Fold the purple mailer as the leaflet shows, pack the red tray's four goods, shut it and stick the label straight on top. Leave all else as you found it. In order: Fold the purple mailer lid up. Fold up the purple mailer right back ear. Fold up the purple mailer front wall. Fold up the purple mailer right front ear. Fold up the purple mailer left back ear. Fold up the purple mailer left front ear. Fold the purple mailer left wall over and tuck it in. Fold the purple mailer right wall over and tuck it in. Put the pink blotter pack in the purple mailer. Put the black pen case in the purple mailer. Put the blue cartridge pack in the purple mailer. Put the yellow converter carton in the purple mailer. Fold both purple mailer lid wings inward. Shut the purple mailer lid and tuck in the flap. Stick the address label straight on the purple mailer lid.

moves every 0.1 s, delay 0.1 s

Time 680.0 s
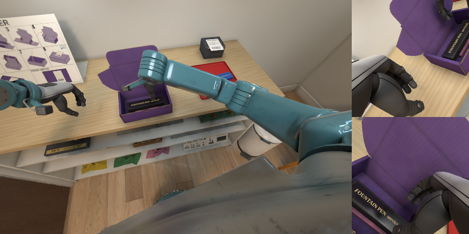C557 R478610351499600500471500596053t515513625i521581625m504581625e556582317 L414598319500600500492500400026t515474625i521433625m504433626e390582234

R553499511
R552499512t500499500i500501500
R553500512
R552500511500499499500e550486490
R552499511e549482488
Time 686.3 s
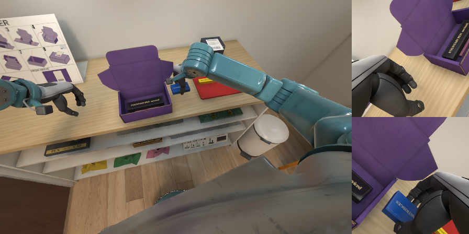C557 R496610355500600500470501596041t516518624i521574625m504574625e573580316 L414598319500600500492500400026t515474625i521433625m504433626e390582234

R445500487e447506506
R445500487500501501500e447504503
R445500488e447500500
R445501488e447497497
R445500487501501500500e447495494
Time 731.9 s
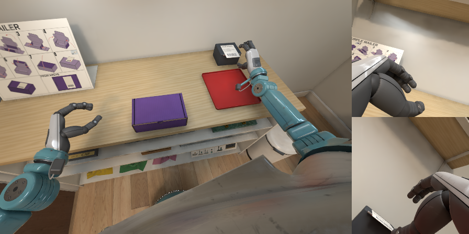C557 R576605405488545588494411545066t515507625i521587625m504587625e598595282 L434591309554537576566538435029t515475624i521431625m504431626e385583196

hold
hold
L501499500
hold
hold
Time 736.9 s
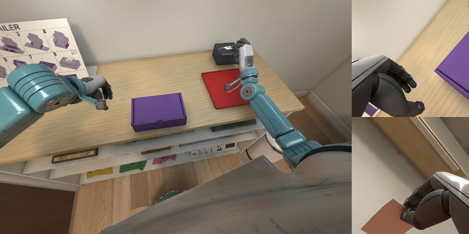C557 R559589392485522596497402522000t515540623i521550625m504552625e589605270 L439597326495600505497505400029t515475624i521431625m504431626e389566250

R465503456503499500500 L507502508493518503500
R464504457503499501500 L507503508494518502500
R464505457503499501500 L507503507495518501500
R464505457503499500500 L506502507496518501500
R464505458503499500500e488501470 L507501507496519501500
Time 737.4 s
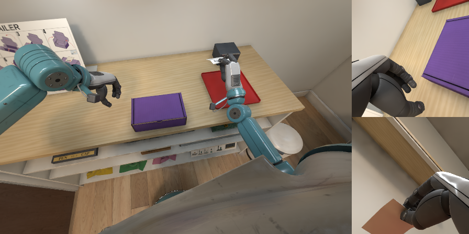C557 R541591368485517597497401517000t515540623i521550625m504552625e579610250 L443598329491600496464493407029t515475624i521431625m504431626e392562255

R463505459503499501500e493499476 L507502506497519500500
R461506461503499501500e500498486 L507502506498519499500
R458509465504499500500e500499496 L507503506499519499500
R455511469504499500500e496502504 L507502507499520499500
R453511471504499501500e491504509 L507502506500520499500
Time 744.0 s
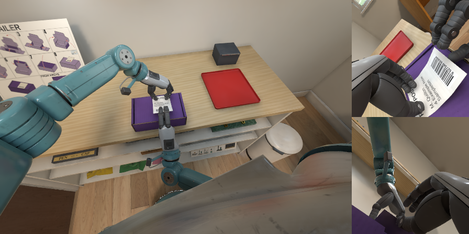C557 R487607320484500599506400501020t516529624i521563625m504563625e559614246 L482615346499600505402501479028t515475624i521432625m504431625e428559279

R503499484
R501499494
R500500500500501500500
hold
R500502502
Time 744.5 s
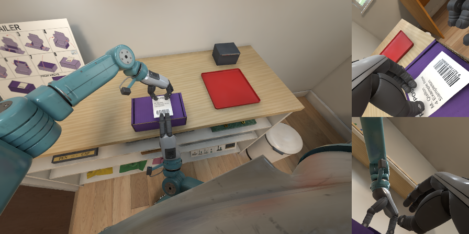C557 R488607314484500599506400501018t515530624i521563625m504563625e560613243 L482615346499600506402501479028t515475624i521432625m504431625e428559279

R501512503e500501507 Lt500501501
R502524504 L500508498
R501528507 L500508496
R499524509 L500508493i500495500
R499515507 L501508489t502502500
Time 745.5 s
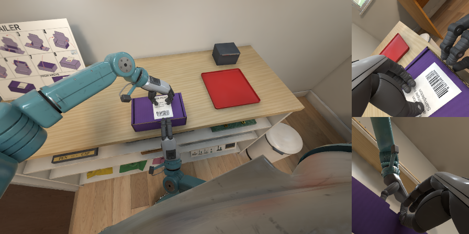C557 R488618316484500599506400501013t516535623i521563625m504563625e557614247 L484615338499600506402500479031t515476624i521428626m504431625e418560275

Rt499490502 L504507471t500495499i500502499m500501499e482501492
Rt499489502 L504506472t499492499i500504499m500502499e484499493
L502506481t501491498i500505499m500503499
Rt499488502 Li500504500
Rt499487502 Lt501498500i500502500m500501500
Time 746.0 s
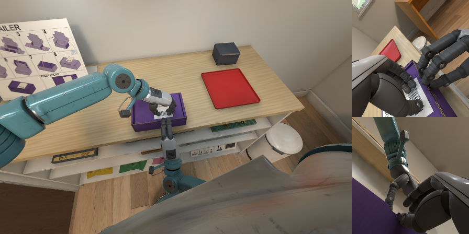C557 R488618316484499599507400500014t515534623i521563625m504563625e557614247 L486616326499600506402501478020t515468623i521433624m504434624e411560272

Rt499486503 Lt500508502i500498501m500497501
L499504499
R502500500t500489501i500502500m500502500 L499500499t499511502i501494502m500495501
R506497494 L499491499t500511501i501494501
R512493489t500494500i500504500m500505500 L495483498t500511501i501492501m500496500
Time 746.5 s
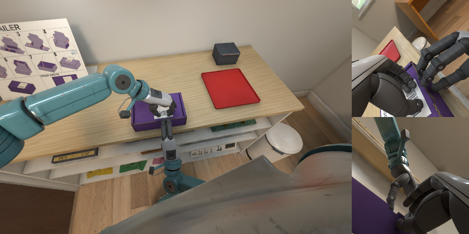C557 R489618316484500599506400501028t515521626i521564625m504564625e558614246 L486615325499600505402500479029t515475624i521430626m504430625e411559272

R520489489t500503499 L487479496t500506500i500495500m500496500
R527487492t500503499i500505500m500506500 L476482495t500501500i500499500
R532485496i500505500m500505500 L467484495t500503500i500497500m500495500
R535484498t500500499i500505500m500505500e538491496 L462486494t500502500
R537483499t500497500i500506500m500505500 L460486493t500506500i500494500m500493500
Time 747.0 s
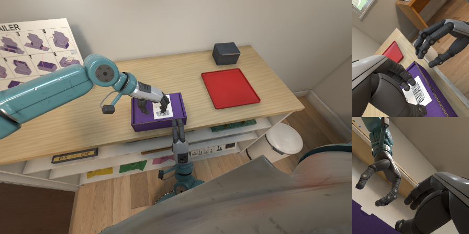C557 R502611312484500599506400501034t515522625i521571625m504571625e574610241 L475606323499600506402500479043t515482625i521424626m504424625e400555266

R537483499 L460486493t500502500i500498500m500498500e475490482
R536483499t500494500i500506500m500506500 L459487494t500507500i500494500m500493500
R536484499t500496500i500503500m500503500 L459487494t500503500i500498500m500498500
R537484499t500492500i500507500m500507500 L460486494t500508500i500493500m500493500
R530487499 L468489495i500494500m500494500
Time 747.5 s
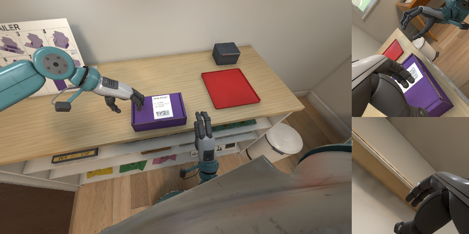C557 R522602311484500599506400501047t515516624i521578625m504578625e594602239 L453598319499600506402500479056t515489625i522418626m504418625e388551255

R515493499 L483494497
hold
hold
R500500500
hold
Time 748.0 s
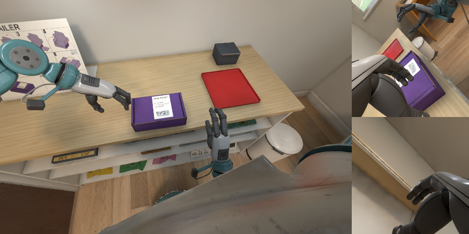C557 R527600311484500599506400501057t515511625i521583625m504583625e597600239 L446596318499600505402500479067t515494625i522412626m504412625e386550253

hold
R501500499
hold
hold
hold
hold
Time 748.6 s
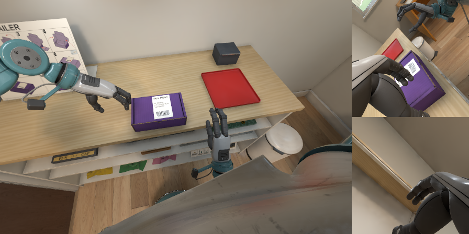C557 R528600311484500599506400501057t515511625i521583625m504583625e597600239 L447596318499600505402500479067t515494625i522412626m504412625e386550253

hold
hold
hold
hold
hold
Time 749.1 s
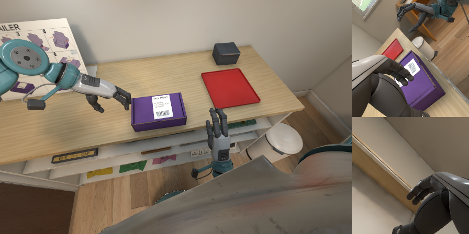C557 R528600311484500599506400501057t515511625i521583625m504583625e597600239 L447596318499600505402500479067t515494625i522412626m504412625e386550253

done
